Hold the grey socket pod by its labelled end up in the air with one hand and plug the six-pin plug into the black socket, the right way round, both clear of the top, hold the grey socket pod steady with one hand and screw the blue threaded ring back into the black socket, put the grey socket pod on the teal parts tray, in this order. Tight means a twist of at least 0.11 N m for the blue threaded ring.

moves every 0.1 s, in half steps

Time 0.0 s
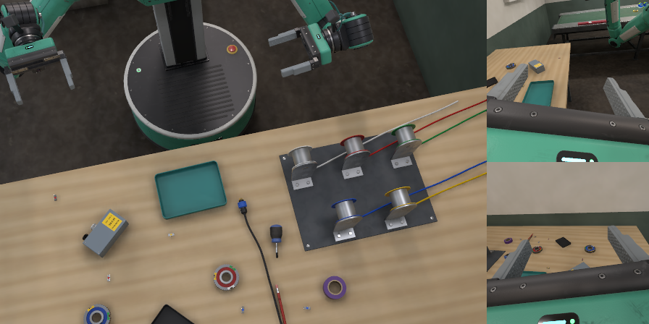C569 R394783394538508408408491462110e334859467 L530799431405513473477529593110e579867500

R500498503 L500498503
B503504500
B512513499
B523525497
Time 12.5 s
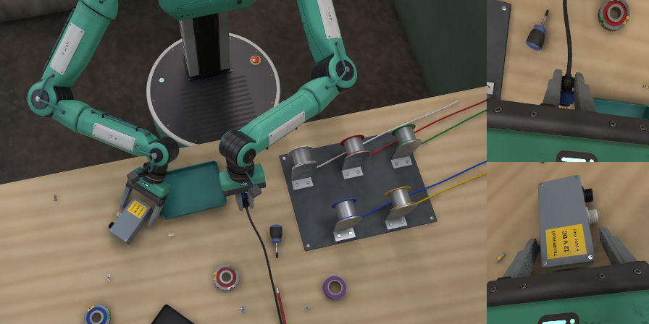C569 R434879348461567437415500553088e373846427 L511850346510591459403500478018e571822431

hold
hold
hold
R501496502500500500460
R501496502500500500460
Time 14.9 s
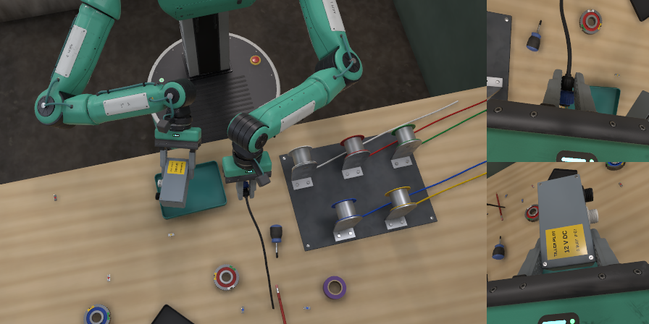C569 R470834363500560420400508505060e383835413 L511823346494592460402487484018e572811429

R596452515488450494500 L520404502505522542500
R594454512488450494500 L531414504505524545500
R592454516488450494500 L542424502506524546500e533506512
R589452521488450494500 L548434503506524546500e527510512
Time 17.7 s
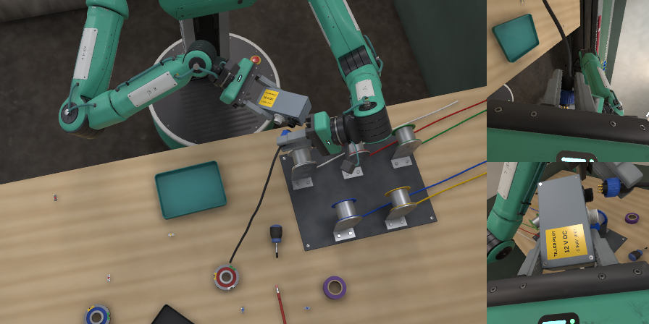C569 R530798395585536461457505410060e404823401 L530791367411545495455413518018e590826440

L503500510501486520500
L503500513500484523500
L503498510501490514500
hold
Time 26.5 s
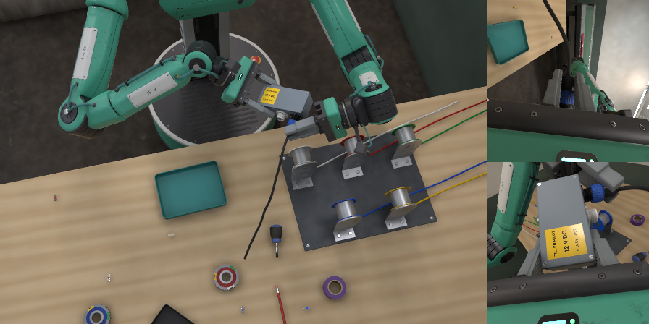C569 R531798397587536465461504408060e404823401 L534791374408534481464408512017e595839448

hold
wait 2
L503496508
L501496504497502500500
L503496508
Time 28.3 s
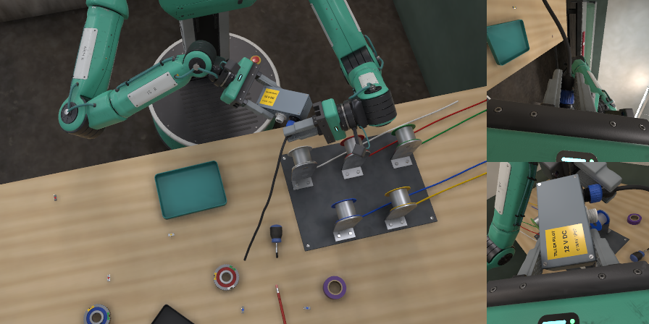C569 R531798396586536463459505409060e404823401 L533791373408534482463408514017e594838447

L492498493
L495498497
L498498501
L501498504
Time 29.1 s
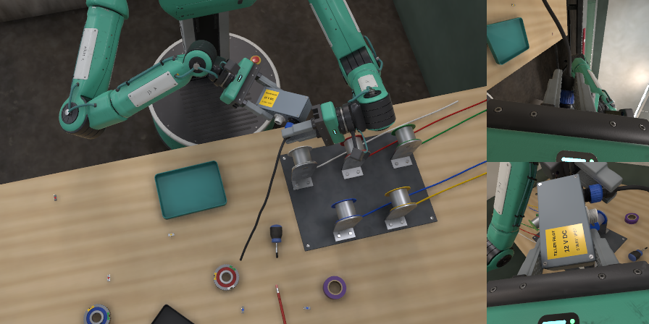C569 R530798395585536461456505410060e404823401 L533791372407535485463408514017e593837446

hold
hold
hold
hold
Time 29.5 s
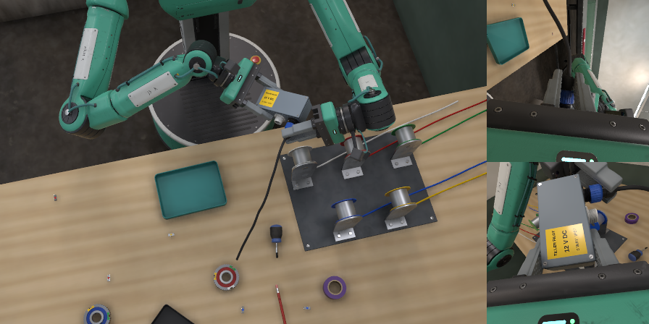C569 R530798395585536461456505410060e404823401 L533791372407535485463408514017e593837446

hold
hold
hold
L500498503500500500523
hold
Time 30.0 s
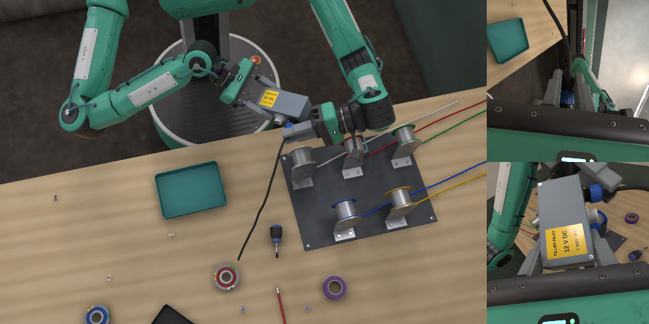C569 R530798395585536461457505410060e404823401 L533791372407535485464408514021e593837446

hold
hold
L498498504504506499500
L498498507512520498500
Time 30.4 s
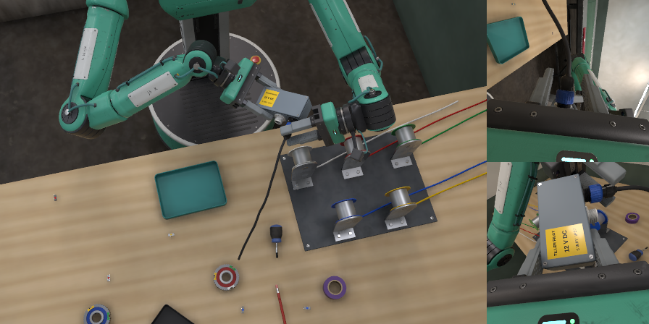C569 R530798395585536462457505410060e404823401 L533791372407535487464408514040e593836446

L497498512520538497500
L497500518526558494500e482414455
L498498520523560494500e493398459
L502496516519550495500e493408472
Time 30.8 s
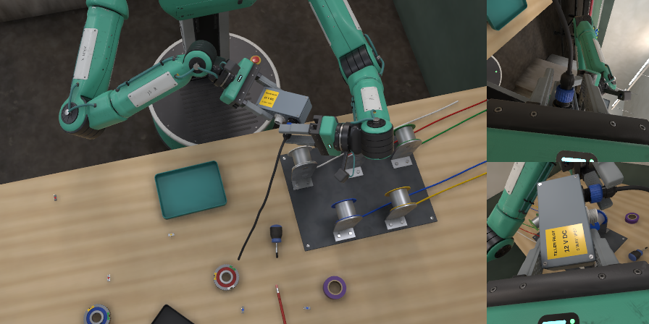C569 R530798395585536461457505410060e404823401 L532791374409537521465407511040e590821438

L506496513513532497500e488438479
Le491472489
hold
L500498503499500498500
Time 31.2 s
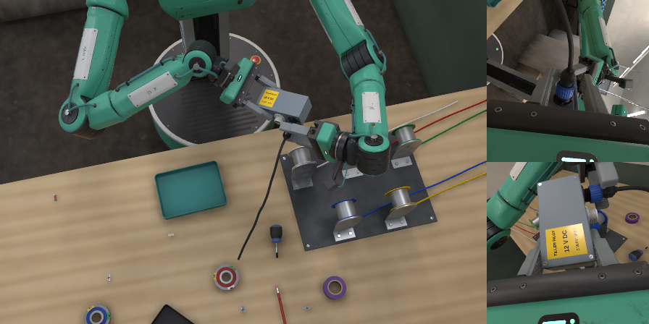C569 R530798395585536462457506410060e404823401 L533791376416535541466407510040e590814436

hold
hold
hold
L498500504500500500475
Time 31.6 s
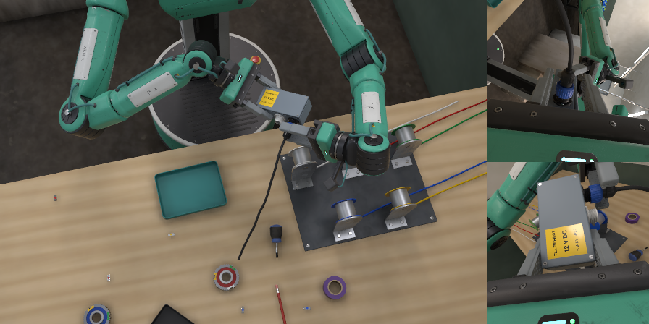C569 R530798395585536462457506410060e404823401 L532791376416536541465407511040e589813436

L498502504e504494502
hold
L501498504
L501498507
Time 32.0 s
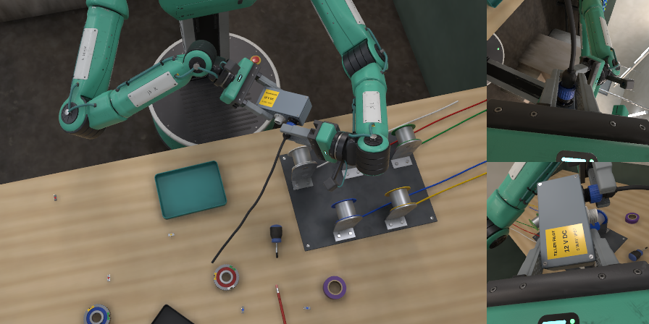C569 R530798395585536461457505410060e404823401 L533792376416536541465407511024e591813436

L502498512501500504500e514496504
L503496513507498515500e523506513
L503494513514498530500e515530516
L499492508523498548500e496562514
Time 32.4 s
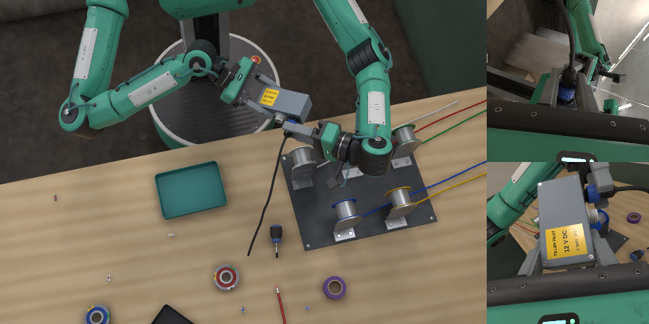C569 R531798396585537463458505409060e404823401 L533791377411520541479402504024e594816439

L497492505530498563500e481588518
L495490504535498572500
L498488504534496575500
L498488504533496573500
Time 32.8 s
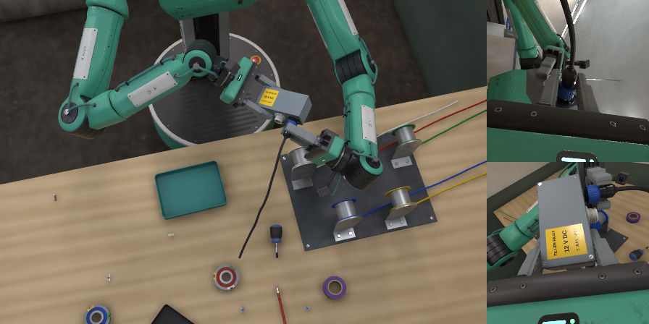C569 R530798396585537463458505409060e404823401 L533789377414465537530407480024e590836444

L500490503533496573500
L500490500533496573500
L503492500533496571500
L503494500526496558500
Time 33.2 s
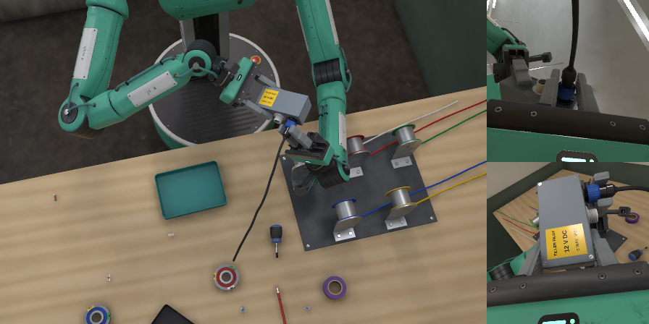C569 R530798396585537462457505410060e404823401 L534788376443421521571440463024e576858452

L503496500519496543500
L501496502512498524500
R500498503500500500500 L500498503500500500500
R498496501
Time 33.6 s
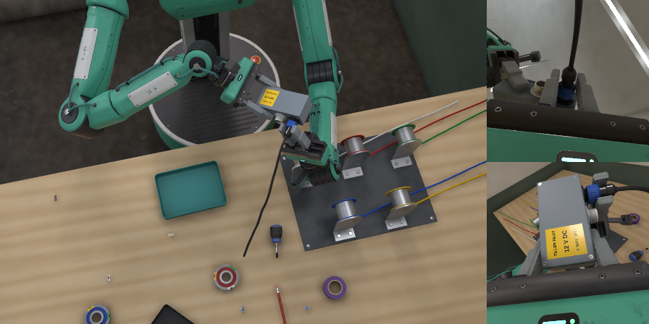C569 R531798396585536462458505409060e404823401 L535788376451415518576448462024e570863455

hold
hold
L497498502
hold
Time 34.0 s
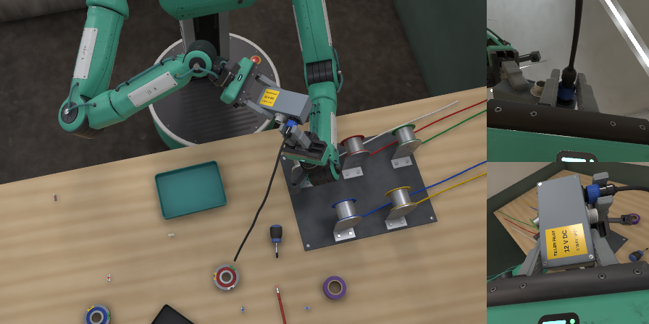C569 R531798396585536462458505409060e404823401 L535788376451415518576448462024e570863455

hold
hold
hold
hold
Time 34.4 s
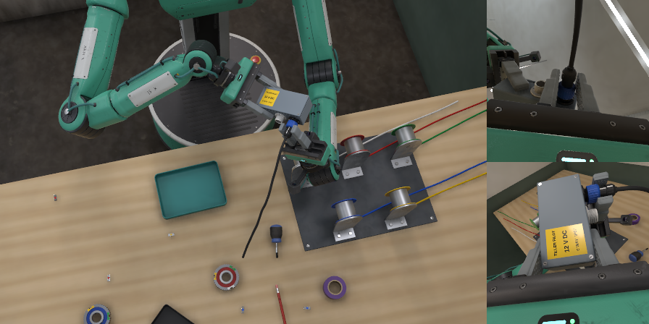C569 R531798396585536462458505409060e404823401 L535788376451415518576448462024e570863455

hold
hold
hold
hold
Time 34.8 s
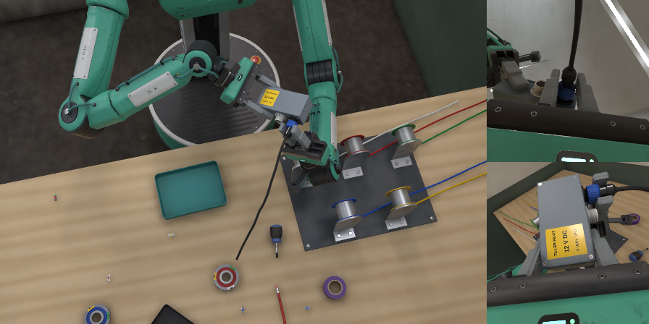C569 R531798396585536462458505409060e404823401 L535788376451415518576448462024e570863455

hold
hold
hold
hold
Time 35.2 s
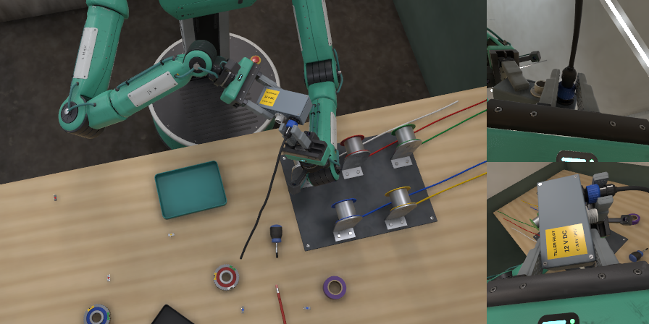C569 R531798396585536462458505409060e404823401 L535788376451415518576448462024e570863455

hold
hold
hold
hold
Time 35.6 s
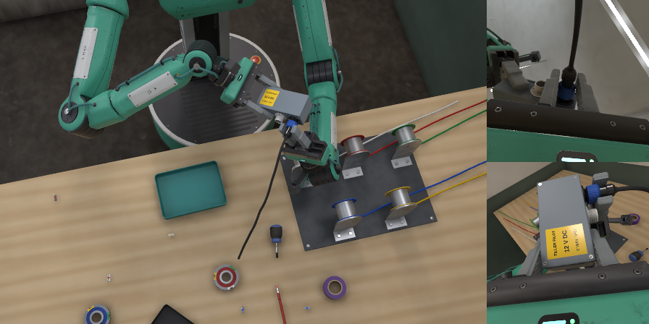C569 R531798396585536462458505409060e404823401 L535788376451415518576448462024e570863455

hold
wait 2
R497494502 L497494502
R497482502e500484500 L497482502e499480496
R497464502e500468500 L497464502e499462496
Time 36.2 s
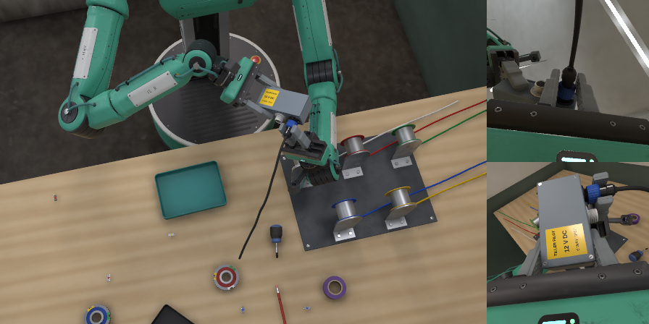C569 R530797395585536462457505410060e404822401 L534786376451415518576448461024e570862455

R498448504e500456500 L498448504e499450496
R501442504e503450498 L501442504e501450494
R502446503e502452499 L502446503e501452494
R501454502e500458500 L501454502e499454496
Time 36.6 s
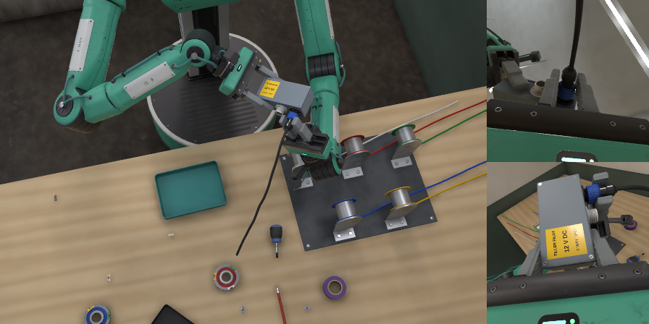C569 R530786396585536462458505410060e404811401 L534775376451415518576448462024e571852454

R500460503e498462501 L500460503e498456497
R500460503e498464501 L500460503e498456497
R500468503e498470504 L500468503e497458500
Re498484504 L500482503e497474500
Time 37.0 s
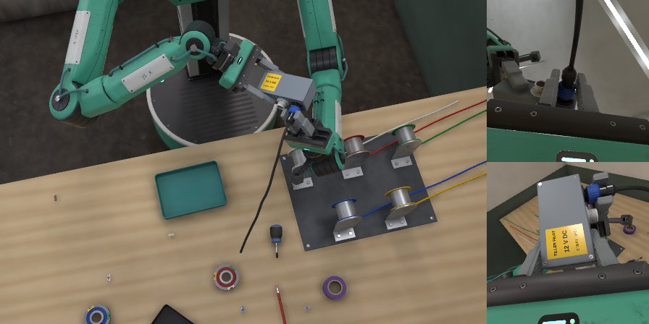C569 R530778396585536462458505410060e404803401 L534768376451415518576448462024e570844455

hold
R500500503
hold
hold
